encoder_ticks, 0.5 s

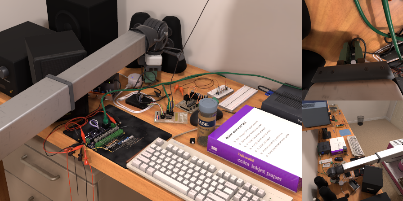R joints 85 92 354 341 3 -96 -134, 56 -1216 770, 5 8 -100, -76 65 2, 15. Camera -924 -2 1661, 53 -66 -53, -78 -63 1
3015,3091,354,341,2084,955,524,15

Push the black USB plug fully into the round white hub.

3013,3091,351,338,2084,955,526,0
